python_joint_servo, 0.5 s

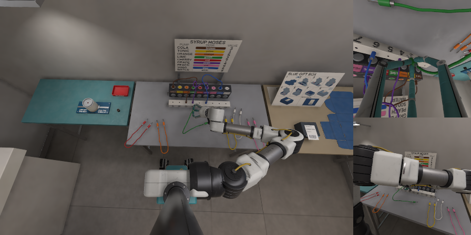R joints 64 65 -102 131 28 -46 0, 509 -140 130, 47 35 -81, -7 93 36, 8, tips 0 -7 199, 14 4 199, -9 5 199. Torso joints 519. Base. Head 0 68. Camera 31 -10 1169, 37 1 -93, 0 -100 -1
arm.servo_j([1.116, 1.129, -1.787, 2.282, 0.485, -0.797, -0.005])
arm.gripper.move(0.008)
arm.move_thumb(0.000, -0.007, 0.199)
arm.move_index(0.014, 0.004, 0.199)
arm.move_middle(-0.009, 0.005, 0.199)
torso.move(0.519)
base.move(0.000, 0.000, 0.000)
head.move(0.001, 1.186)

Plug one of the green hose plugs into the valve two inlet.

arm.servo_j([1.152, 0.871, -1.668, 2.101, 0.835, -0.854, 0.459])
arm.gripper.move(0.000)
arm.move_thumb(0.000, 0.002, 0.196)
arm.move_index(-0.008, -0.002, 0.190)
arm.move_middle(0.011, -0.005, 0.190)
